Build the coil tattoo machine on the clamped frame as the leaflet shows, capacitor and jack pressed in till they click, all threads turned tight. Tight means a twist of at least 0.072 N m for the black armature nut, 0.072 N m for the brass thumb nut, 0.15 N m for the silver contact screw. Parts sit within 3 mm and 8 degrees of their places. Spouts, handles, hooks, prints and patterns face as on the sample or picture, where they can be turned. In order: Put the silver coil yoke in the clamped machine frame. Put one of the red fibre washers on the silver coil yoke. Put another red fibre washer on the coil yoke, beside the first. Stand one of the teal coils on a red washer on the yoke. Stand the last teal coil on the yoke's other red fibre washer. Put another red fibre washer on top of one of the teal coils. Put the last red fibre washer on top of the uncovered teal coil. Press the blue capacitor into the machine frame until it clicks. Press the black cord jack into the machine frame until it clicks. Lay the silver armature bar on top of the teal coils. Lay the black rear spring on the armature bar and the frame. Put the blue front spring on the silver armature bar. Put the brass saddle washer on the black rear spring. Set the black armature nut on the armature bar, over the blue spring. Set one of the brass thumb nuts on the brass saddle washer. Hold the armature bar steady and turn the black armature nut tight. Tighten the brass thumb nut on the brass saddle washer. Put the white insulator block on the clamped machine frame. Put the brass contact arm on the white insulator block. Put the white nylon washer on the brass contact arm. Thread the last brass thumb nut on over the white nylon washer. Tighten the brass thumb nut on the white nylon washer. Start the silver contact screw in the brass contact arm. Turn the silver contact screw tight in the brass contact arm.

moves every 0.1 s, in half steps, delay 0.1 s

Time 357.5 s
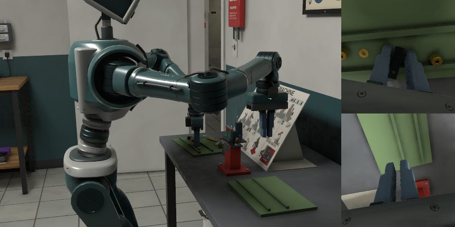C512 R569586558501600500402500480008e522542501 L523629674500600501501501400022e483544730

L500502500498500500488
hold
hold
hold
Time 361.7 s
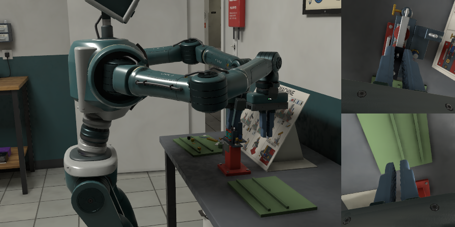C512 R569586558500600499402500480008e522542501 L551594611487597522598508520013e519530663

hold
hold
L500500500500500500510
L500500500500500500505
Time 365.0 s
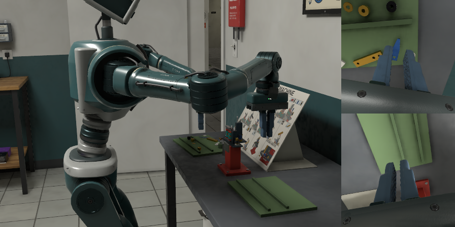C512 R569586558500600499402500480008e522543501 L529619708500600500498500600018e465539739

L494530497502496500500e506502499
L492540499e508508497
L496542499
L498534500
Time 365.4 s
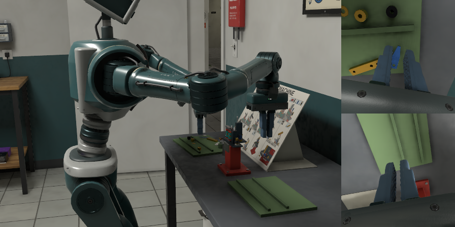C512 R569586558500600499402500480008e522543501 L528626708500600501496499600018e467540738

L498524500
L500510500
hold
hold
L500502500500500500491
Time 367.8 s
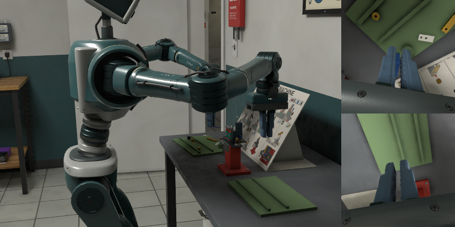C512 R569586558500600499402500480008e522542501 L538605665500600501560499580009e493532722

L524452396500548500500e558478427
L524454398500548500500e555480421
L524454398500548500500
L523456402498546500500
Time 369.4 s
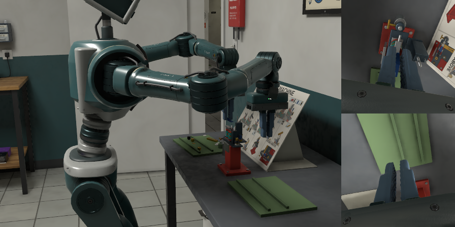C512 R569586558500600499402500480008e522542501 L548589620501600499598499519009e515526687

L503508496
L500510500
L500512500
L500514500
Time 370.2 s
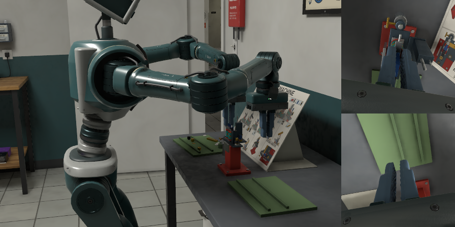C512 R569586558500600499402500480008e522542501 L549593619501600499599499517009e515529686

hold
hold
L500500500500500500505
hold
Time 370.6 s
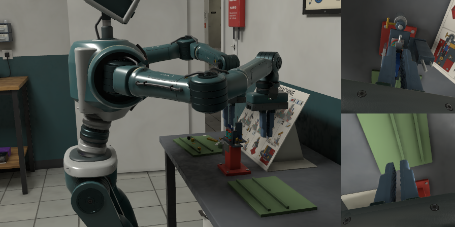C512 R569586558500600499402500480008e522542501 L549594619501600499599499517009e515529686

hold
hold
L500486502
L497460504
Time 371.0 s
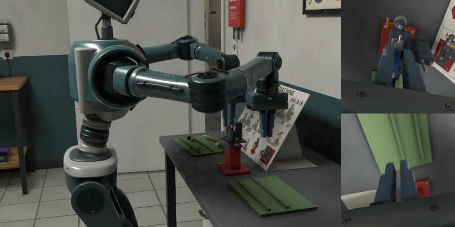C512 R569586558500600499402500480008e522542501 L549593619501600499599499517014e515528687

L488462527500510500500
L469496566500530502500
L456530599500544502500
L451546608500548500500e450516602
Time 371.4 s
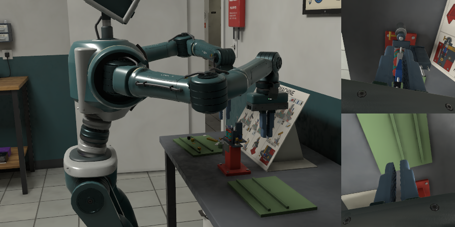C512 R569586558500600500402500480008e522542501 L544591631500600499600500498014e510528699

L451548606500548500500
L451550606502548500500
L452550604502546500500
L454552605502546500500
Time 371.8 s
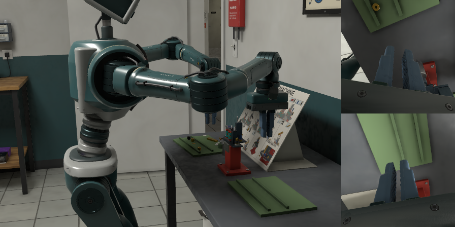C512 R569586558500600500402500480008e522542501 L534600651500600500595499468014e501531714

L454550605502546500500
L451550606502546500500e410516567
L457546597500544500500
L462542586500538500500
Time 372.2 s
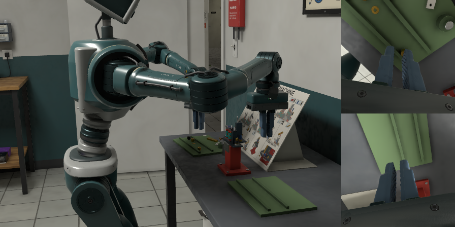C512 R569586558500600500402500480008e522542501 L524611674501600501579500439014e483536730

L471538565502528500500
L483534536502516500500
L494526515500508500500
hold
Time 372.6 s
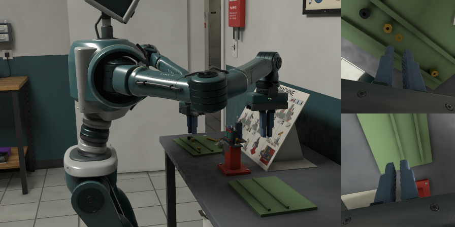C512 R569586558500600500402500480008e522542501 L519619685501600501567500426014e470539737

hold
hold
hold
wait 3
L502514498502502500505
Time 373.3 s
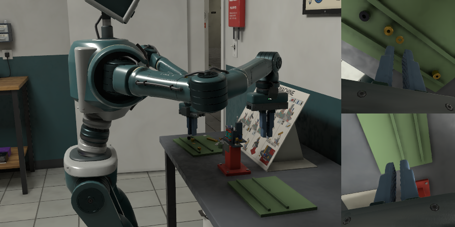C512 R569586558500600499402500480008e522542501 L519620686500600501566500425014e470540737

L504530497
L502540498
L500540500
L500534500
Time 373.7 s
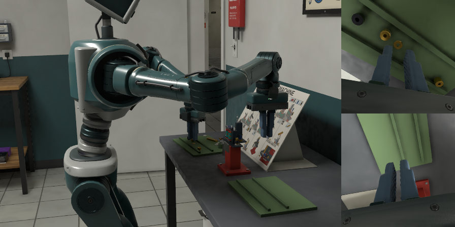C512 R569586558500600499402500480008e522542501 L519627685500600502566501425019e472543736

L500524500
hold
hold
hold
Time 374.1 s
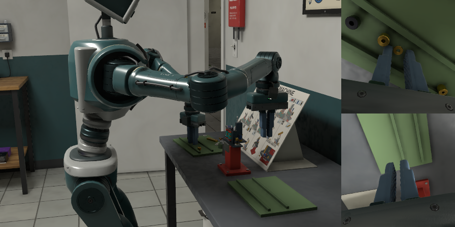C512 R569586558501600500402500480008e522542501 L519629685501600501566501425019e473544735

L500502500498500502500
L500500498498502502500
L503500492
L510500487
L514500484
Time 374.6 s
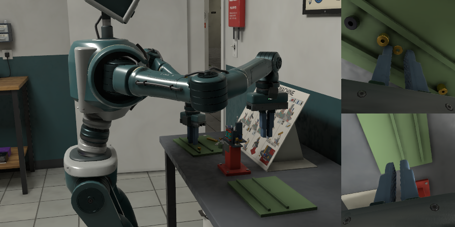C512 R569586558500600499402500480008e522542501 L519629685500600501565501424019e473544735

L514500484e521494491
L507500491
L500498498
L497494504
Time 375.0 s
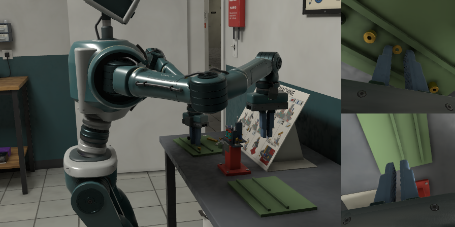C512 R569586557500600499402500480008e522543501 L522629682500600500565501424019e477543733

L500492502
hold
hold
hold
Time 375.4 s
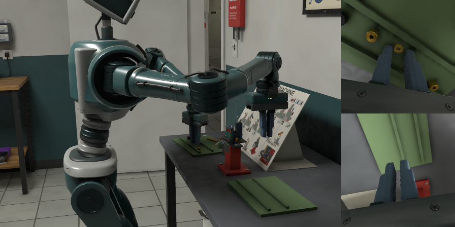C512 R569586558500600500402500480008e522543501 L522628682500600500565501424019e476543734

hold
hold
L498500502
L498502502
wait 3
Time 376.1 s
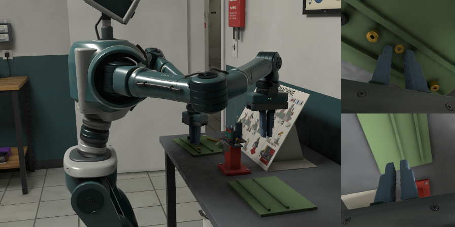C512 R569586558500600499402500480008e522543501 L521628682500600500565500424019e476543734

L507500505500538500500
L511502508500570500500
L509504505500554500500
L504506501500522500500
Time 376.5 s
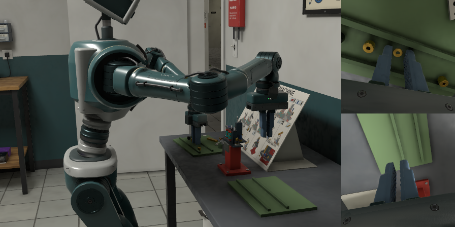C512 R569586558500600499402500480008e522543501 L523629683500600501537501407019e477543734

L503504492
L507502481
L510500467
L514500457
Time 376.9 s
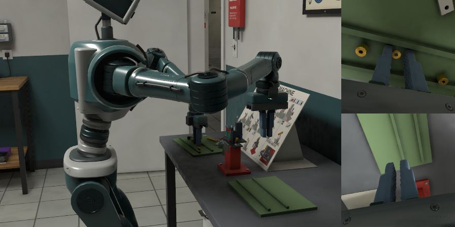C512 R569586558500600499402500480008e522543501 L524629681500600501535501406019e479543733

L516500454
L516500454
L513500463
L507500477e522496483
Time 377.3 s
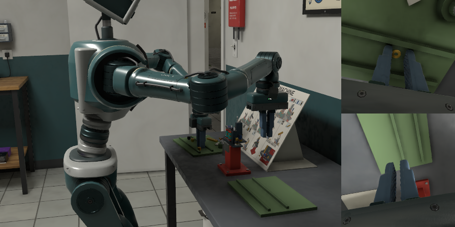C512 R569586558500600499402500480008e522543501 L527629671500600501535501406019e486544728

hold
hold
L500496502
L500494502
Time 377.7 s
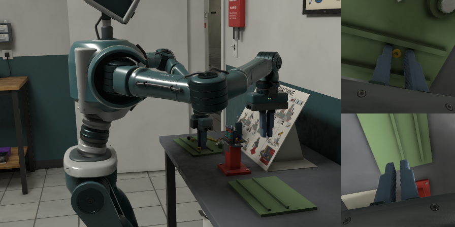C512 R569586558500600499402500480008e522543501 L528629669500600501535501406019e489544726

hold
L500498500
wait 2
L500500502502504500500
L501502504502508500500
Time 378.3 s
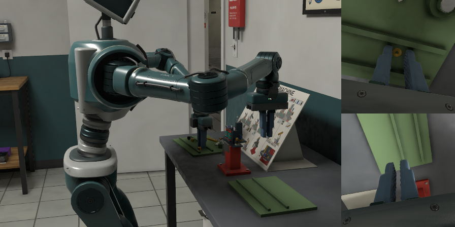C512 R569586558500600499402500480008e522543501 L528628669500600501535501406019e489543726

L502506502
L500506500
L501504490
L507502481
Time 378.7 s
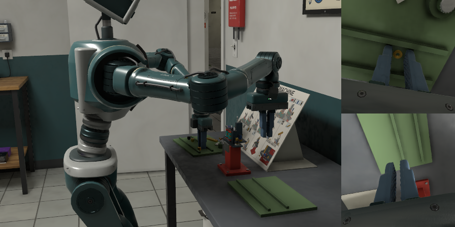C512 R569586558500600499402500480008e522543501 L528629670500600501532501405019e489543726

L510502467
L514500455500502500500
L517500450
L517502452
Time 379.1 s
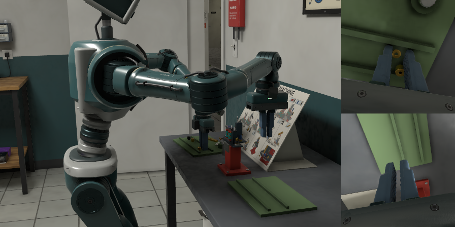C512 R569586558500600499402500480008e522543501 L530629662500600501531501405019e496545720

L511502461
L508502473
hold
L502500498
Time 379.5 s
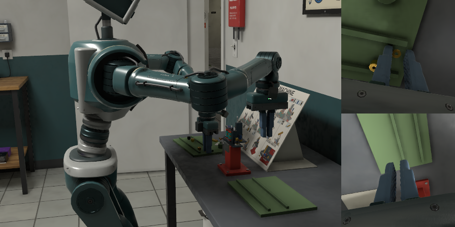C512 R569586558501600499402500480008e522543501 L533629655500600502531502405018e500546716

L500496502
L500494502
hold
hold
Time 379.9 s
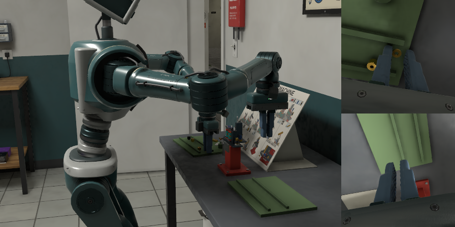C512 R569586558500600499402500480008e522543501 L533629655500600501531501405019e499545716

hold
L500500502498498500500
L499500504498496500500
L499502504
L500506500
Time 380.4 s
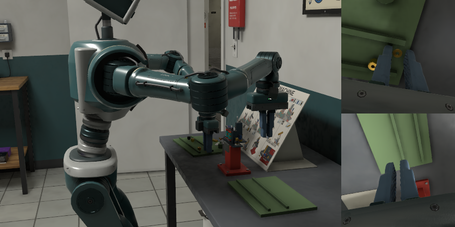C512 R569586558500600499402500480008e522543501 L533629656500600501533501406019e499545717

L503504494
L506502487
L508500483
L506500483
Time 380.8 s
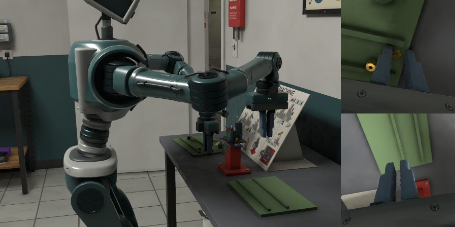C512 R569586558500600499402500480008e522543501 L533629655500600501533501406019e500546716

L504500488
hold
L500500502
L499498506
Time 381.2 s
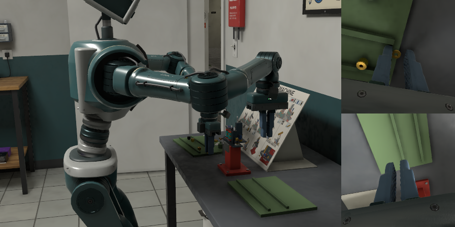C512 R569586558500600499402500480008e522543501 L534629652500600501533501406019e501546714

L499496504
L500494502
L500494500
hold
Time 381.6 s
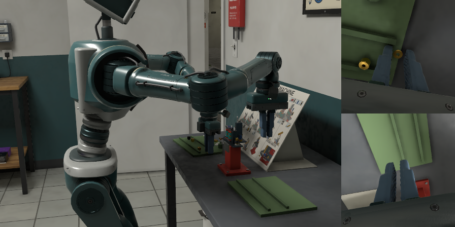C512 R569586558500600499402500480008e522543501 L534628653500600501533500406019e501546714

hold
hold
L494502497500466498500
L489504492502430498500
